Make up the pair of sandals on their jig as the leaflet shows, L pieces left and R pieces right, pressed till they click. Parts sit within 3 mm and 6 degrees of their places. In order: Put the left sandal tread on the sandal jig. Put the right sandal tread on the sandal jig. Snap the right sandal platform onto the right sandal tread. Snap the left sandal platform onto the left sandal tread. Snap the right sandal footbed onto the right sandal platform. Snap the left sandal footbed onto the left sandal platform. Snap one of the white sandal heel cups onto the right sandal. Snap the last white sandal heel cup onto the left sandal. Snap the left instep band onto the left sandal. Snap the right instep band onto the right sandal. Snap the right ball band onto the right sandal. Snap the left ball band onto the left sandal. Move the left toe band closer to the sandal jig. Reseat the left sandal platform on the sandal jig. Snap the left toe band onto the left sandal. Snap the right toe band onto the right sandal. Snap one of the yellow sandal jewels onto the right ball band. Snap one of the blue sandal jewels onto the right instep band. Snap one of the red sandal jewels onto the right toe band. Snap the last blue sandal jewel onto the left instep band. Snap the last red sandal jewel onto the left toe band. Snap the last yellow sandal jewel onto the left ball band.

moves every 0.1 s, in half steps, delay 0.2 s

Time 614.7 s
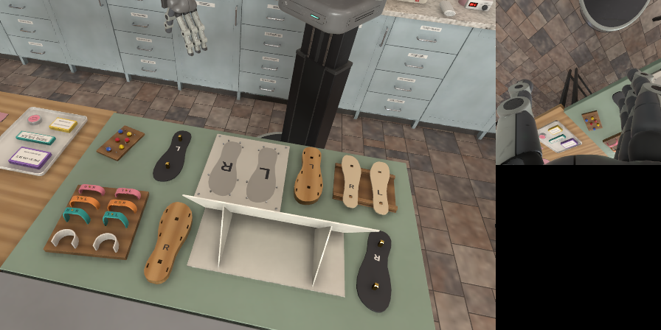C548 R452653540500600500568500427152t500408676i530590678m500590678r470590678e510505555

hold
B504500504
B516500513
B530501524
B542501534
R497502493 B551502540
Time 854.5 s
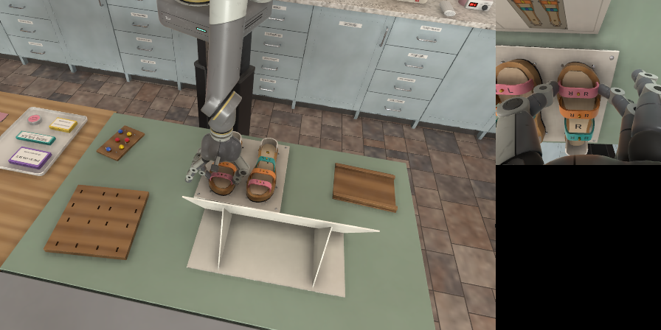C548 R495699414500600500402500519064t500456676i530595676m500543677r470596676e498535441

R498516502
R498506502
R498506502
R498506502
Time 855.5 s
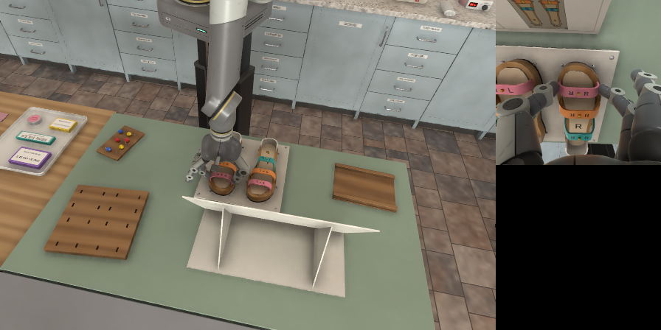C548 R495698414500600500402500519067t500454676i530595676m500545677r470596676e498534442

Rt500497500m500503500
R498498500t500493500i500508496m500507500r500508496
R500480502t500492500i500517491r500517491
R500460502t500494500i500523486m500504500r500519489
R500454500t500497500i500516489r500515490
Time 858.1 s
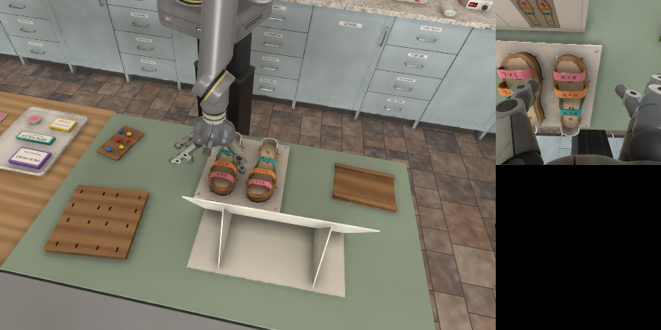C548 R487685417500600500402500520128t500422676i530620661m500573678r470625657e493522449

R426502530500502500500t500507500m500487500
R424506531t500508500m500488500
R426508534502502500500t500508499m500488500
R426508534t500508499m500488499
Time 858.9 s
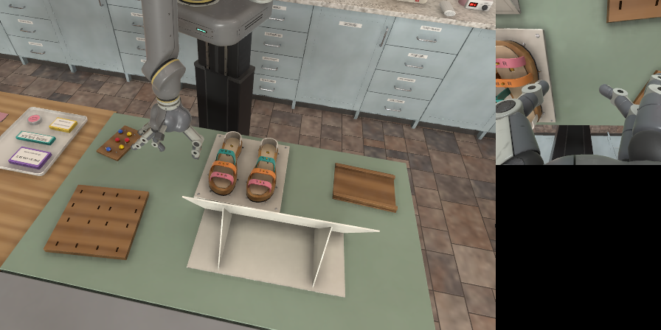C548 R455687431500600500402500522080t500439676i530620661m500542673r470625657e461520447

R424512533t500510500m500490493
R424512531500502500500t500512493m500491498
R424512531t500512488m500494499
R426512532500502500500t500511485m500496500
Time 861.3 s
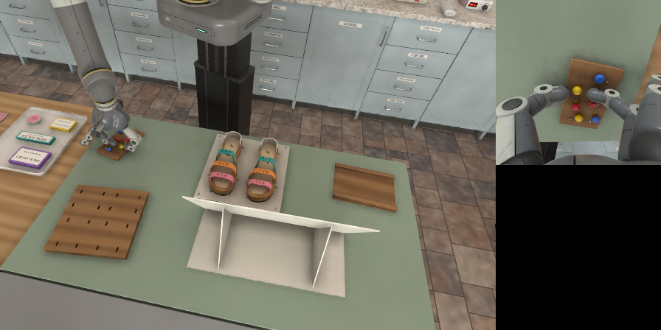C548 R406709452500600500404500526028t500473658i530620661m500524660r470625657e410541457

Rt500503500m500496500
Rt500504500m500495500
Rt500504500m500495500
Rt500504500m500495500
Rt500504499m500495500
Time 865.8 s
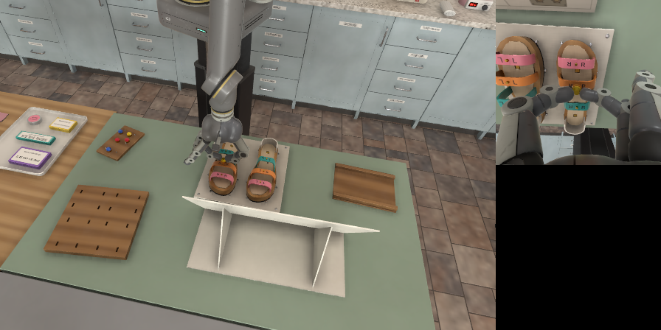C548 R495690424501600499402501519008t500481658i530602674m500512660r470594676e497525447

R500514500
R500516500
R500518500
R500518500
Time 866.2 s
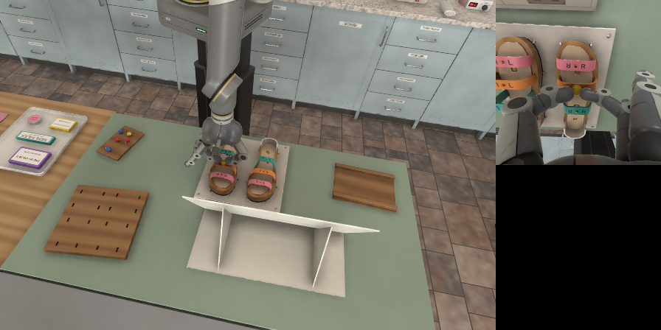C548 R495692424501600499402501519008t500481658i530602674m500513660r470594676e496527446

hold
R500508500
R500502500
R500502500
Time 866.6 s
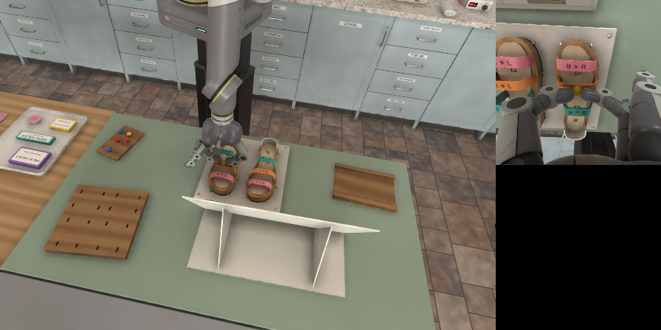C548 R495693424501600499402501519009t500481657i530602674m500513659r470594676e496527446

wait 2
Rt500502499i500503498m500495498
R500502500t500500499i500501500m500499500
Rt500498500m500502500
Rt500497500m500503500
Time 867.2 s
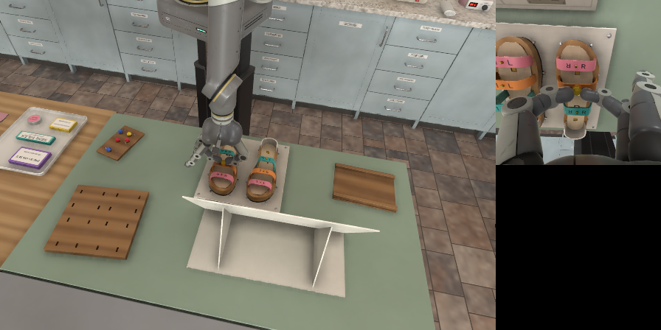C548 R495693424501600499402501519009t500481657i530602674m500513660r470594676e496527446

Rt500496500m500505500
Rt500492500i500506496m500510500r500509496
Rt500494500i500513491r500519490
hold
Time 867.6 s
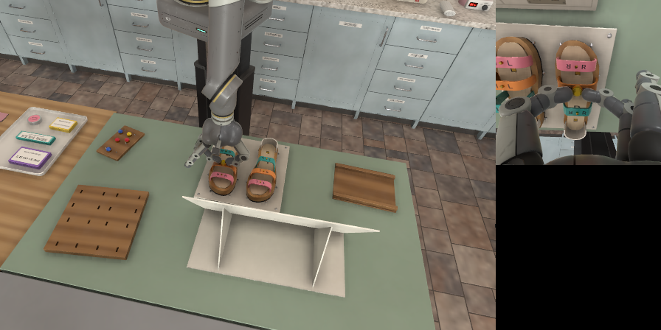C548 R495693424501600499402501519018t500477657i530604673m500518659r470596675e496527446

Ri500512491r500516489
Rt500500501i500511491r500513490
Rr500511492
Ri500506495
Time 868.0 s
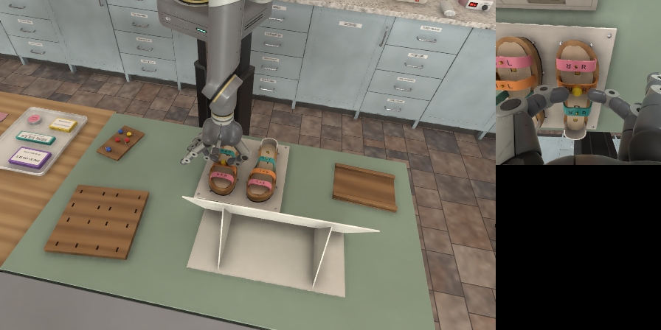C548 R495693424501600499402501519027t500473657i530617664m500524660r470615664e496527446

R498488500r500503497
R494468501
R470460508r500501499
R431468516500502500500r500503497
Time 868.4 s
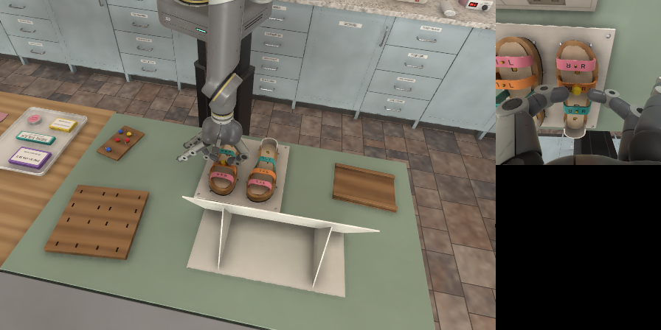C548 R495690424501600499402501519027t500473658i530625657m500524660r470622660e496524448

R403482523502502500500r500503497
R390496526502502500500r500505496
R390506528r500503497
R388508526500502500500
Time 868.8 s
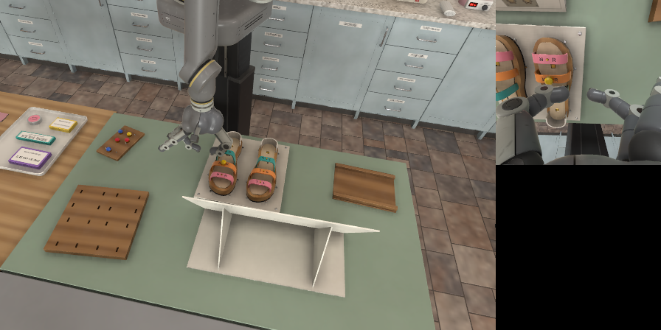C548 R476685429500600500402500521027t500473658i530625657m500524660r470620661e480519448

R388510528500504500500r500504496
R388512528r500503497
R390514528
R390514526500504500500
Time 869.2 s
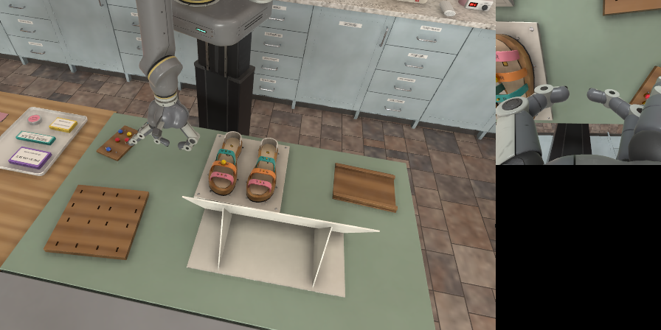C548 R451687435500600500402500522027t500473658i530625657m500524660r470620661e455520448

R388514526r500503497
R388514528
R390516528500502502500r500503497
R390518526500504502500r500503497
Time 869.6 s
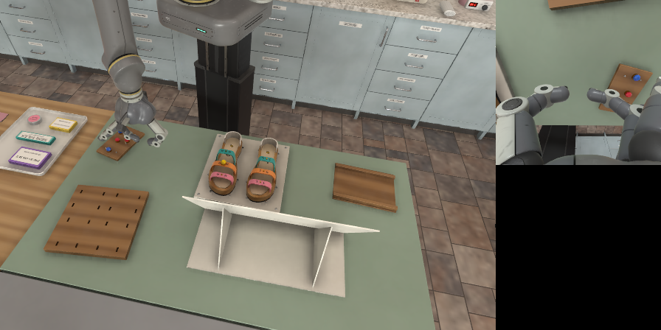C548 R426691441501600500403501524027t500473658i530625657m500524660r470618662e433524453

R397524526502504500500r500503497
R403530523
R427534520
R457534511
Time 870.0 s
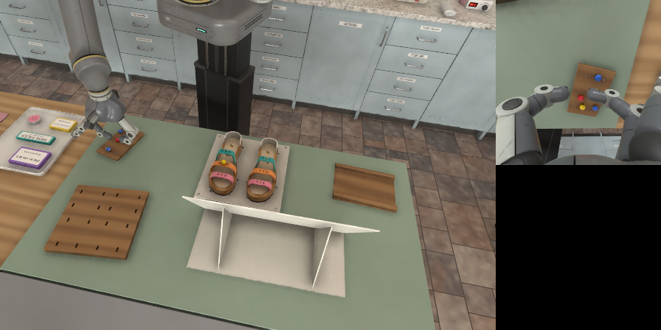C548 R402696447501600500403500526027t500473658i530625657m500524660r470616664e417530459

R481524504500502502500
R494510501r500506495
hold
hold
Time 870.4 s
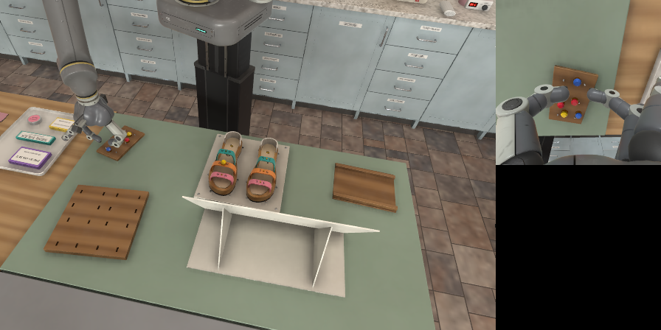C548 R396701448500600500404500526027t500473658i530625657m500524660r470616664e411535460

Rr500505496
Rr500505496
R502510500r500505496
R502526500r500504496
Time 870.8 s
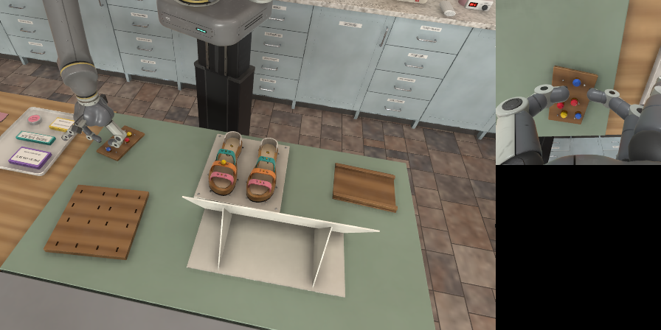C548 R396701448500600500404500527027t500473658i530625657m500524660r470621661e411535460

R500534498498500500500
R500532498r500503497
R502520500
R502508500r500503497
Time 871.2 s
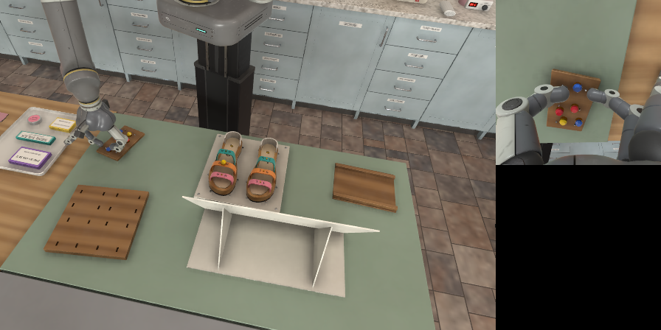C548 R396708448500600500404500526027t500473658i530625657m500524660r470621660e408541459

Rr500504496
hold
hold
Rt500505500m500496501r500503497
R500498502
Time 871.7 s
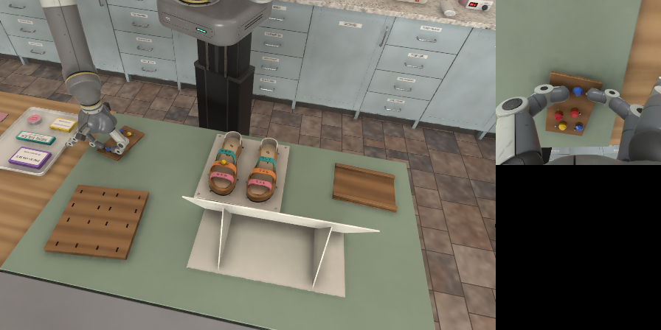C548 R396709448500600499404500527027t500473658i530625657m500524660r470621660e408542458

Rt500505500m500495501
Rt500504500m500495500r500504496
Rm500494500
Rt500503500m500494500
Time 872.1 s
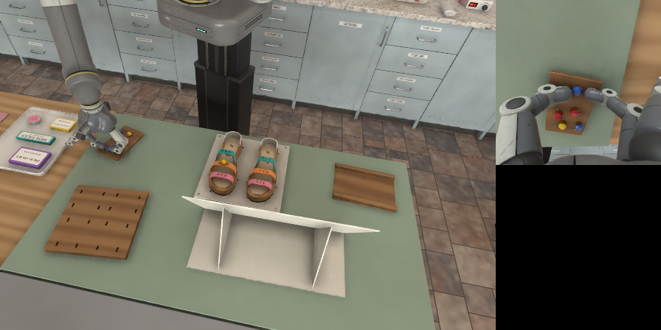C548 R396709448500600499404500527017t500479658i530625657m500519661r470620661e408542459

Rt500504500m500494500
Rt500504499m500494499
Rt500504499m500494499
Rt500501498m500497498r500504496
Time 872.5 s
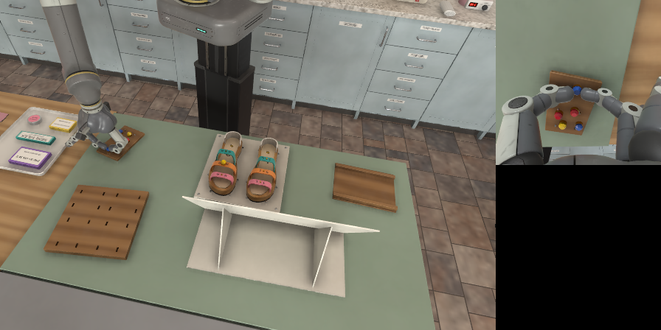C548 R396709448500600499404500527008t500481659i530625657m500513661r470620661e408542459

Rt500502497i500497503m500494496r500502498
Rt500504496i500492506m500492494r500498502
Rt500505497i500491508m500492496r500495504
Rt500506497i500492506r500493505
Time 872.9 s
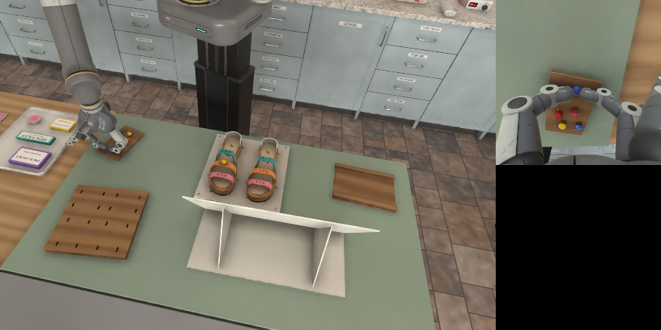C548 R396709448500600499404500527008t500481658i530621660m500512660r470618663e408542459

Ri500492506r500493505
Ri500492506m500492496r500494504
Ri500492505r500493504
R502490500i500492505
